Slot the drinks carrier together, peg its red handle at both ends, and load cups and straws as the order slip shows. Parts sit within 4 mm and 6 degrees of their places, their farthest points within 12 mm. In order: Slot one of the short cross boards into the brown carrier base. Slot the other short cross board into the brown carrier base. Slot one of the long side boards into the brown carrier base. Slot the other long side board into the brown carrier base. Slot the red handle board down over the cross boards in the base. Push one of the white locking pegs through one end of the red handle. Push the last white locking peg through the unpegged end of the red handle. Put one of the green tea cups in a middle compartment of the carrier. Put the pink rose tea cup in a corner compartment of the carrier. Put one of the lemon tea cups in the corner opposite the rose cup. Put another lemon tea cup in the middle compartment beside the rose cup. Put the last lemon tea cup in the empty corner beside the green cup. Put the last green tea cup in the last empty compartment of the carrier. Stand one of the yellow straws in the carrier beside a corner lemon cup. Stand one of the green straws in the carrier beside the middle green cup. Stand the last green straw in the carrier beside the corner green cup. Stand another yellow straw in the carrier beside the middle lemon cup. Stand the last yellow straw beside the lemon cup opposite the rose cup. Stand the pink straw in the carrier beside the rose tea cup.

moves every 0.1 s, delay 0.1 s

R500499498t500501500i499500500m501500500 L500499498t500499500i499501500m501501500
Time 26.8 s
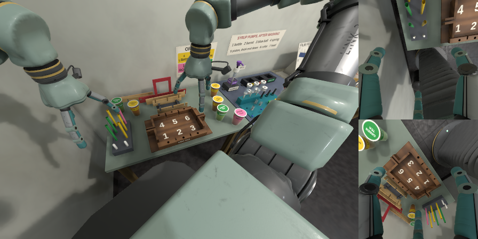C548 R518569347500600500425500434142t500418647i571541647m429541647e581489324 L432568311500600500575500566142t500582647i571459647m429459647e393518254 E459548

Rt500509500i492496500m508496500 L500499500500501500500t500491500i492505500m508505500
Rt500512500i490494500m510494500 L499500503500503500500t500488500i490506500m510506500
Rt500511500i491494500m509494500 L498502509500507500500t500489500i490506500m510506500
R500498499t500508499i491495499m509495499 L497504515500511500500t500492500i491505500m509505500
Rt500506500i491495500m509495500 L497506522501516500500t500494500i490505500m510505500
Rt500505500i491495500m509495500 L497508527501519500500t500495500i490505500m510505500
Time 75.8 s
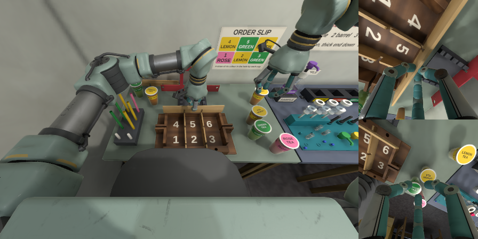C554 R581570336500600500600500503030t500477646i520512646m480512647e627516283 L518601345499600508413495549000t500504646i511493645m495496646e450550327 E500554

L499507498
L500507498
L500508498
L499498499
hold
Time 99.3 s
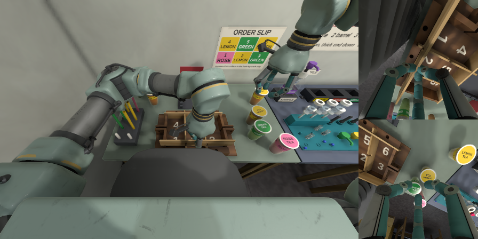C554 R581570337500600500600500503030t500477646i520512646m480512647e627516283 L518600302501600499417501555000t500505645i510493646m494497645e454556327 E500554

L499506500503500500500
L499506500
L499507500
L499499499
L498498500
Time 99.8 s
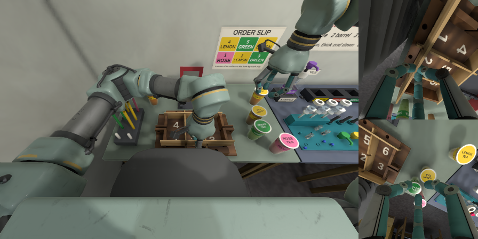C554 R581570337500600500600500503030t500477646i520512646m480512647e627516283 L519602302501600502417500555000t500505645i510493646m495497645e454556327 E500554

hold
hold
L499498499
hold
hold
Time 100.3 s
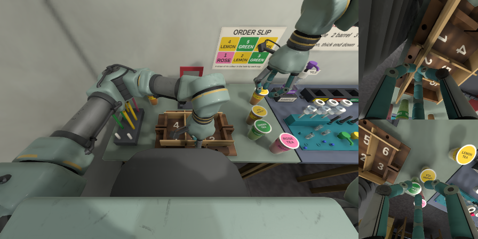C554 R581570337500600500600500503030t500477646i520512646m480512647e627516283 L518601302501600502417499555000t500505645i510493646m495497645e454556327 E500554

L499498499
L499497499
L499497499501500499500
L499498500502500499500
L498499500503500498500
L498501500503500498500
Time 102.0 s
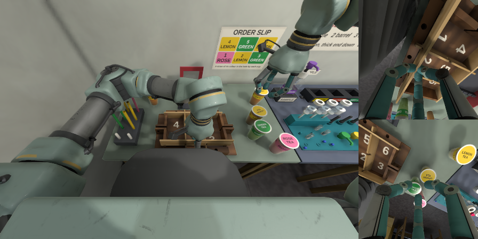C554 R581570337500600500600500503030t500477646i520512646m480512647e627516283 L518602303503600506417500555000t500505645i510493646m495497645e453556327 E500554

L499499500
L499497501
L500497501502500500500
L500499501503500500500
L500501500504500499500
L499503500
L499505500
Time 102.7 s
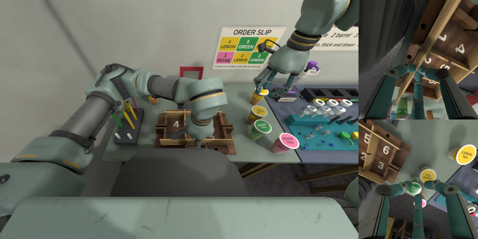C554 R581570337500600500600500503030t500477646i520512646m480512647e627516283 L518602303503600508417498555000t500505645i510493646m495497645e454555327 E500554

L499507500500500500500
L499509499499500500500
L499499500500500500500
L499496500
hold
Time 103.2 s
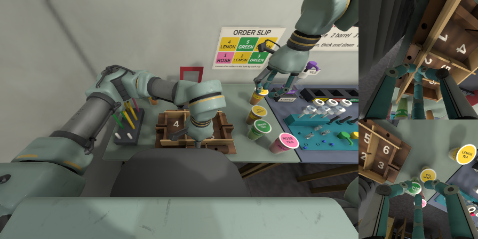C554 R581570337500600500600500503030t500477646i520512646m480512647e627516283 L518603303504600508417499555000t500505645i510493646m495497645e453557327 E500554

hold
hold
hold
L499498499
L499496499
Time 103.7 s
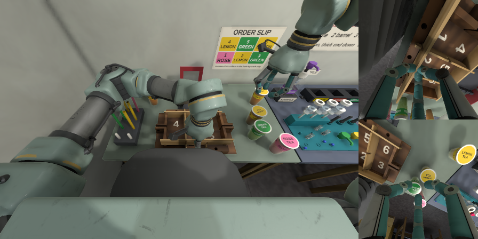C554 R581570337500600500600500503030t500477646i520512646m480512647e627516283 L518602303504600509417498555000t500505645i510493646m494497645e453556327 E500554

L499496500501500500500
L499496501502500500500
L499499501
L499502502502500500500
L499504501
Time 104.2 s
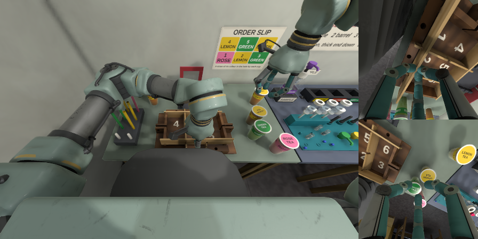C554 R581570337500600500600500503030t500477646i520512646m480512647e627516283 L518602304504599510417497555000t500505645i510493646m494497645e454555327 E500554

L499506501
L499506499499500500500
L499505498498500500500
L499506497497500500500
L499507497
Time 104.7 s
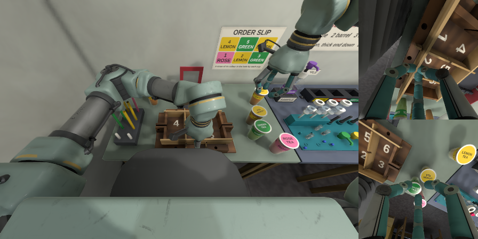C554 R581570337500600500600500503030t500477646i520512646m480512647e627516283 L518604304503599509417498555000t500505645i510493646m495497645e453556327 E500554

L499499499500500500500
L499498498500500500500m533518468
hold
L499499498
hold
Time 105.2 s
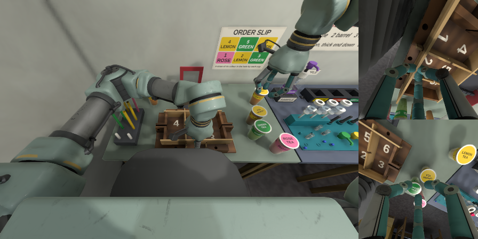C554 R581570337500600500600500503030t500477646i520512646m480512647e627516283 L518604304503600508417498555000t500505645i510493646m494497645e453556327 E500554

hold
hold
L500499499499500500500
L502500501
L504500502
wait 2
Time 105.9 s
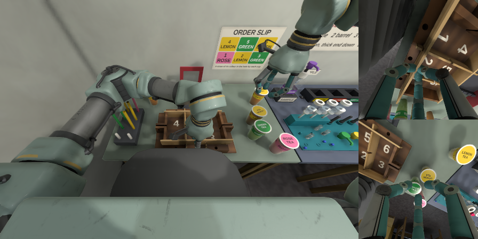C554 R581570337500600500600500503030t500477646i520512646m480512647e627516283 L519604304503600507417499556000t500505645i510493646m495498645e454557327 E500554

L501501498
L501501495
L500501493
hold
L499500496
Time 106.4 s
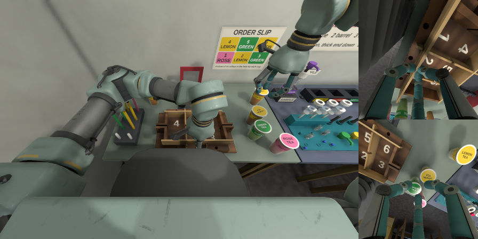C554 R582570337500600500600500503030t500477646i520512646m480512647e627516283 L519604303503600507417499555000t500505645i510493646m494498645e454557326 E500554

L497499498
L495500500
L493500500
L495499501
L498500500
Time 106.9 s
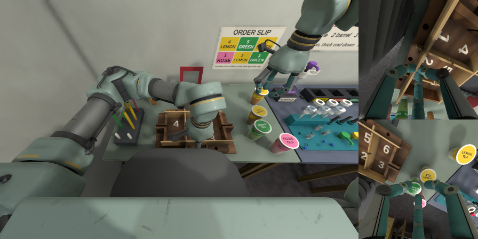C554 R581570337500600500600500503030t500477646i520512646m480512647e627516283 L518604303503600508417499556000t500505645i510493646m494497645e453557326 E500554

L500502500
L500504500499500500500
L499505500498500500500
L498506500
L499506501498500500500
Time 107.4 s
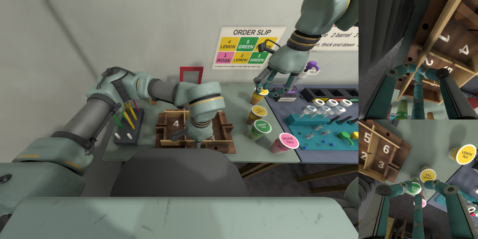C554 R581570337500600500600500503030t500477646i520512646m480512647e627516283 L518605303503600506417499556000t500505645i510493646m494498645e453558327 E500554

L499507501
L499507500498499500500
L498507500
L498507500498500500500
L499506500498500500500
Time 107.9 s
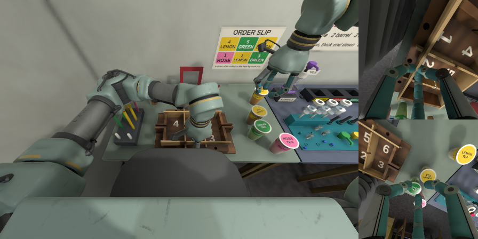C554 R581570337500600500600500503030t500477646i520512646m480512647e627516283 L518608304503600504417500555000t500505645i510493646m495497645e452561326 E500554

L500506500
L500506500498500500500
hold
hold
hold
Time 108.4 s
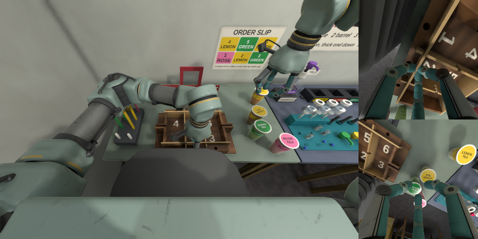C554 R581570337500600500600500503030t500477646i520512646m480512647e627516283 L518610304503600501417502555000t500505645i510493646m494497645e451563326 E500554

L499499499
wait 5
Lt500474480m532518468
Lm532517468
Lt500476481i467521471m530516470
R496498501 Lt500489492i482511489m515507489
R492498505500498500500 L499500499t500503500i499500500m498497501
R482498514501496500500 Lt500505500i501499500m497496501
R472497523502494499500 L499500499t500505500i502498500m496495501
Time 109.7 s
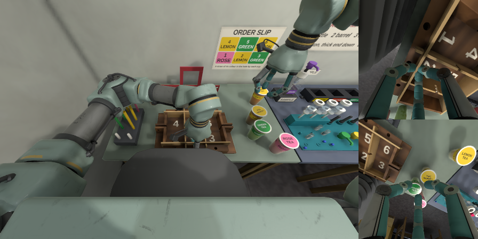C554 R579570338500600500600500505030t500477646i520512646m480512647e625515285 L518610304503600501417502555005t500509645i511492647m492497646e451563326 E500554

R462497533502492499500 Lt500505499i503498499m496495500
R455497539503491499500 Lt500511501i508496500m491492501
R451496543503490499500 Li509496500m490493501
R449496543503489500500 Li505498501m493496501
R449496543503489500500 L499495499i500501501
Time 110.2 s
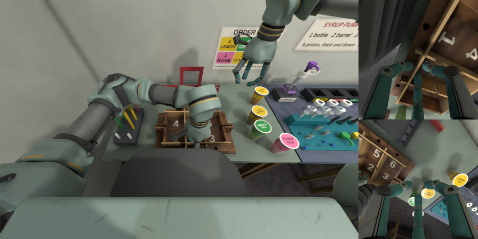C554 R562569355501600503598498518030t500477646i520512646m480512647e609512301 L518611304503600501417502555027t500520646i519488646m482488647e451563326 E500554

R448496543503489500500 L499489499i498502500
R449496544504489499500 L498477500m500501500
R449496544504489499500 L497465501m501501500
R449496544504489499500 L487458508
R449496543503489499500 L474459517500501500500t500499501m501501500
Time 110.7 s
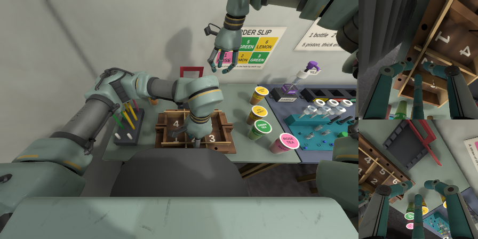C554 R541568374501600507594497533030t500477646i520512646m480512647e585512314 L517601305503600501417502555026t500521646i518490646m482489647e451556327 E500554

R450496542503490499500 L462465526500502501500
R452497541503490499500 L455473531
R457501537504491500500 L452478533500502501500
R465511530503492500500 L450480534500502500500
R475520521503495500500 L449480536500503500500
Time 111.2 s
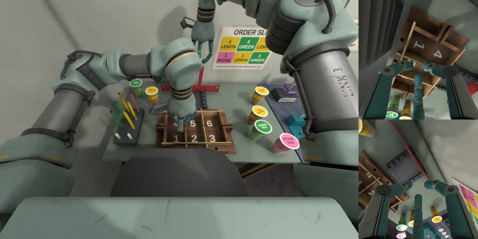C554 R523568389501599510589495545030t500477646i520512646m480512647e560515321 L502591316502600501418502557025t500520647i518490646m483490647e436547326 E500554

R486522511 L448479537500503501500
R494518504 L447479538
L448479538500502501500
L448479537500502501500
L447479537499503501500
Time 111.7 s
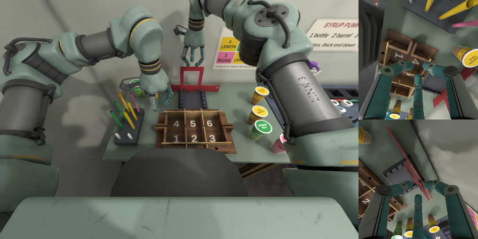C554 R518575394500599512588494548030t500477646i520512646m480512647e549523323 L478582334502600500420502560025t500520647i518490646m483490647e410537318 E500554

L447479537
R501499497500499500500 L447479538500502501500
L449480537500502501500
L452481535501503501500
L459483529
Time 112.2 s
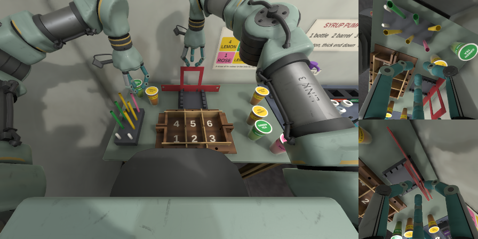C554 R518575394500599512587494549030t500477646i520512646m480512647e549523323 L458574348501600499422502563025t500520647i518490646m483490647e400530312 E500554

L470487521501502501500
L481491513
L491495506
L497497502500500501500
hold
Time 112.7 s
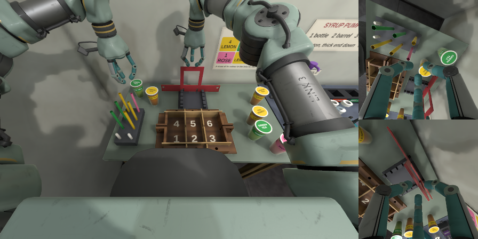C554 R518575394500599512587494549030t500477646i520512646m480512647e549523323 L447570356501600499424501564025t500520647i518490646m483490647e397525308 E500554

hold
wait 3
R503500496 L503499498
R504500496 L504499498
hold
hold
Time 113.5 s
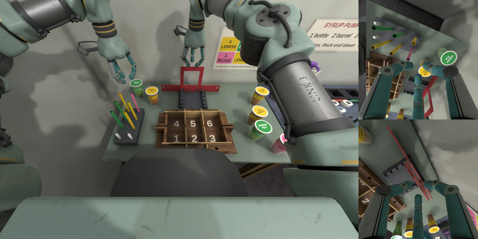C554 R519576394500599512587494549030t500477646i520512646m480512647e550523323 L448570356500600499423501564025t500520647i518490646m483490647e398525309 E500554

R502499497
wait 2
R502503497
R501507497
R501515498
R501519498t500504500i497498500m503498500
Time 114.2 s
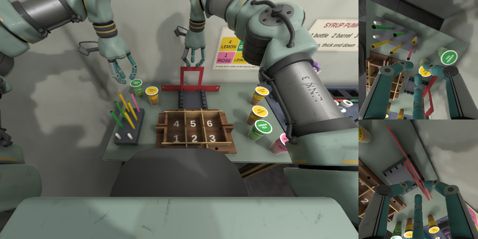C554 R519577394500599512587494549030t500477646i520512646m480512647e551524323 L448570356500600499423501564025t500520647i518490646m483490647e398525309 E500554

R502519498t500505500i496498500m504497500
R502514497i496498500
R501507497t500505500i496498500m504497500
Rt500505500i496497500m504498500
Rt500505500i496497500m505498500
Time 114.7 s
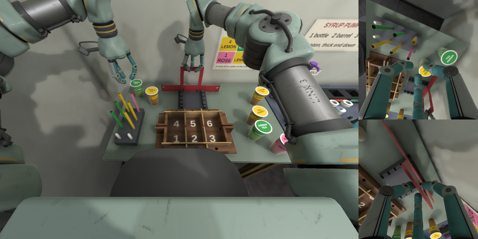C554 R519583394500599512587494549021t500482646i516510646m484509647e553526324 L448570356500600499423501564025t500520647i518490646m483490647e398525309 E500554

Rt500505500i496497500m505498500
Rt500505500i496498500m505497500
Rt500505500i496498500m505497500
Rt500505500i499500500m505497500
Rt500506500m505497500
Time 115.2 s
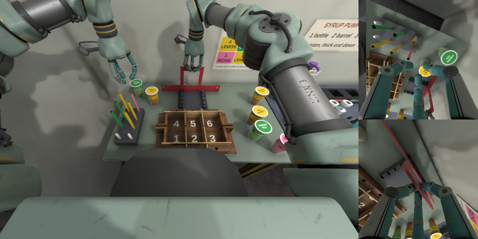C554 R519584394500599512587494549007t500490647i512507647m490505647e553526324 L448570356500600499423501564025t500520647i518490646m483490647e398525309 E500554

Rt500504499i498498499m504498499
Rt500511493i483489490m515492490
R501494498t500521484i470482477m527485476
R501487498t500529477i462478465m535480464
R501475498t500528479m533481466
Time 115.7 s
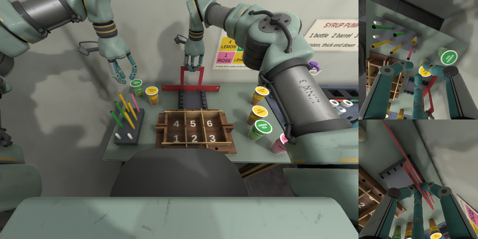C554 R519584394500599512587494549001t500493646i511507647m494503646e553527324 L448570356500600499423501564025t500520647i518490646m483490647e398525309 E500554

R502466496
R501455492
R502447486i465478467
R501446473499500500500
R502452459498500500500
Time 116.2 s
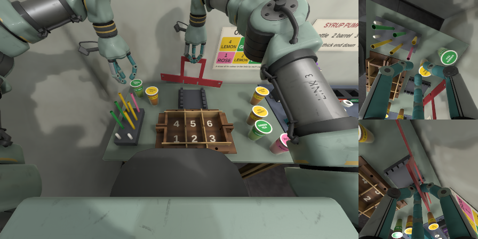C554 R519567392500599512587494549000t500494645i509507646m494502646e551516321 L448570356500600499423501564025t500520647i518490646m483490647e398525309 E500554

R502466444497500500500
R503480436497500500500
R503492431496500501500
R502498430496499501500
R501500430496499501500
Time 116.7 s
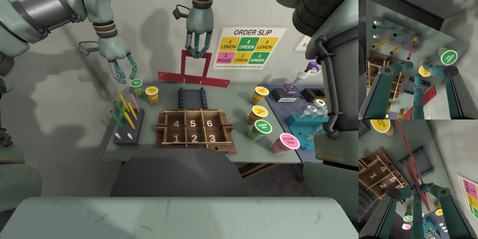C554 R519556372501600509587495549000t500494645i509507646m494502646e568504315 L448570356500600499423501564025t500520647i518490646m483490647e398525309 E500554

R501500431496499500500
R501501431496500500500
R501501431495500500500
R501503431
R501506435496499500500e518506497
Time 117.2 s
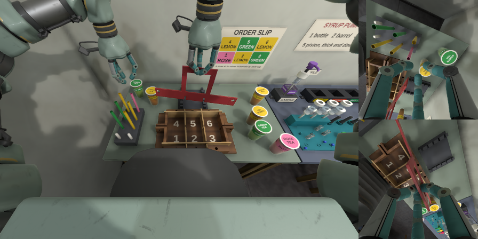C554 R519557340500600504587498550000t500494645i509507646m494501646e585500309 L448570356500600499423501564025t500520647i518490646m483490647e398525309 E500554

R501517448497499500500
R501527463497499500500
R501529481
R500523491
R500513497
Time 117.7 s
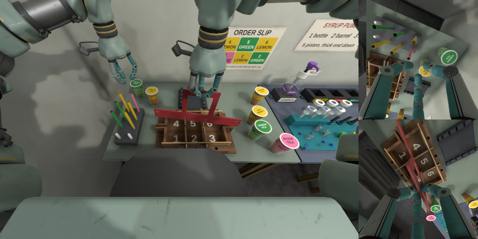C554 R520565323500600501586499551000t500494645i509507646m494501646e589506310 L448571356500600499423501564025t500520647i518490646m483490647e398525309 E500554

hold
hold
hold
hold
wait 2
R500499500
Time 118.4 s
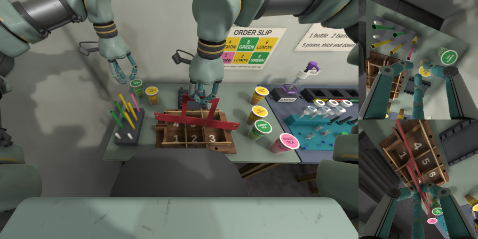C554 R519568322500600500586500551000t500494645i509507646m494501646e589507311 L448570356500600499423501564025t500520647i518490646m483490647e398525309 E500554

R500499501
hold
hold
R500498499
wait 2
R500500499500498500500
R500501499501496500500
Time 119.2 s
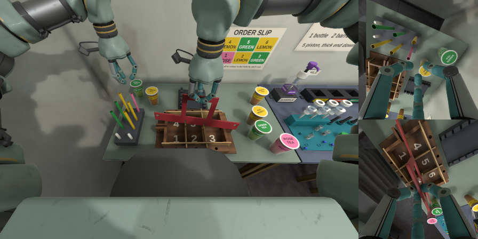C554 R519568323500600500586500551000t500494645i509507646m494501646e588507311 L448570356500600499423501564025t500520647i518490646m483490647e398525309 E500554

R500504498501493500500
R501505497502490500500
R501505497502490500500
R501504498502492500500
hold
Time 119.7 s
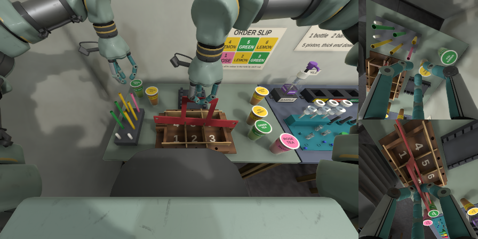C554 R519570323500600502580499559000t500494645i509507646m494501646e589508311 L448571356500600499423501564025t500520647i518490646m483490647e398525309 E500554

hold
hold
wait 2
R500500498500499499500
R500501498
R499501498501499498500
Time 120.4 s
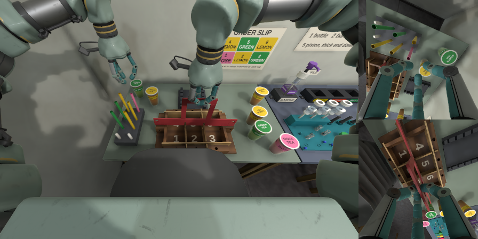C554 R519571322501600503578497563000t500494645i509507646m494501646e588508312 L448570356500600499423501564025t500520647i518490646m483490647e398525309 E500554

R499502499501499499500
R500503499
R501503499
R501502499
R501501499
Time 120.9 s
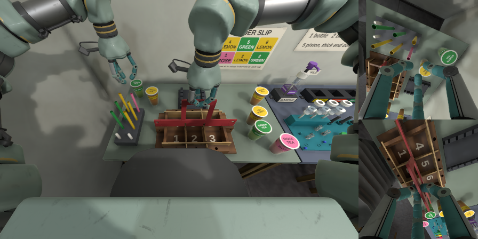C554 R519572322502600504577496563000t500494645i509507646m494501646e587508312 L448571356500600499423501564025t500520647i518490646m483490647e398525309 E500554

R500501498
R500502498
R500503498
R501504499
R501506499
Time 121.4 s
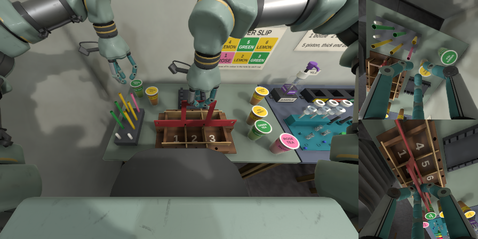C554 R519573322502600504577496563000t500494645i509507646m494501645e587509313 L448570356500600499423501564025t500520647i518490646m483490647e398525309 E500554

R501508500
R501499499
hold
R501497499
hold
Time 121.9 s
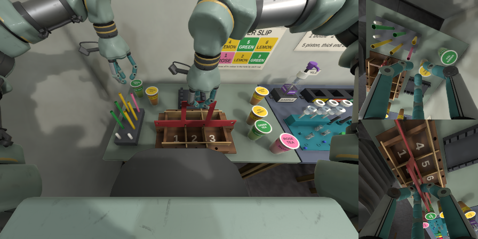C554 R519574322502600504577496563000t500494645i509507646m494501645e587509313 L448571356500600499423501564025t500520647i518490646m483490647e398525309 E500554

hold
hold
hold
R502498500
R504499502
R505499502
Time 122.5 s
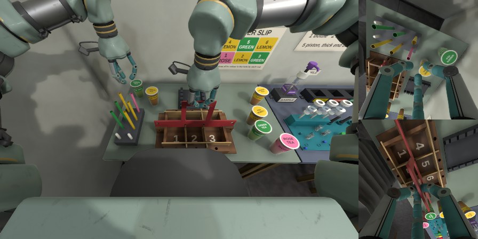C554 R519573322502600504577496563000t500494645i509507646m494501645e588509312 L448570356500600499423501564025t500520647i518490646m483490647e398525309 E500554

hold
R503500499
R502500496
R501500494
R501500493
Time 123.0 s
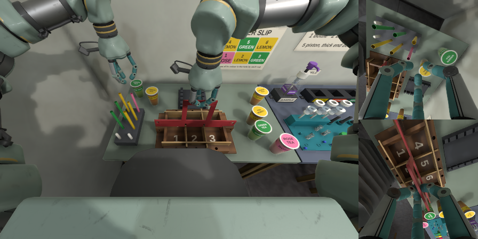C554 R520573323502600504577496563000t500494645i509507646m494501645e589509312 L448570356500600499423501564025t500520647i518490646m483490647e398525309 E500554

hold
R500500497
R498500500
R496501501
R495501502
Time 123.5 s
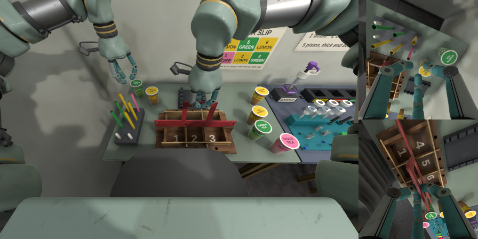C554 R520574322502600504577496563000t500494645i509507646m494501645e588509312 L448571356500600499423501564025t500520647i518490646m483490647e398525309 E500554

R498500501
R500501500
R502502499
R502505499
R501507499
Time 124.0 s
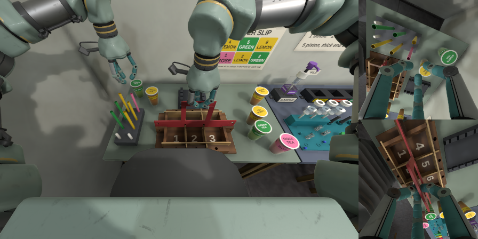C554 R519574323502600504577496563000t500494645i509507646m494501645e588509313 L448570356500600499423501564025t500520647i518490646m483490647e398525309 E500554

R501508499
R501510499i466478468
R501499499
hold
hold
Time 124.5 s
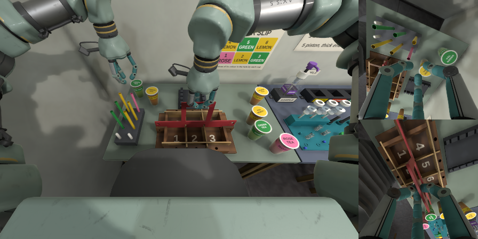C554 R519575323502600504577496563000t500494645i509507646m494501645e587510313 L448571356500600499423501564025t500520647i518490646m483490647e398525309 E500554

R501497499
hold
hold
hold
hold
R501499500
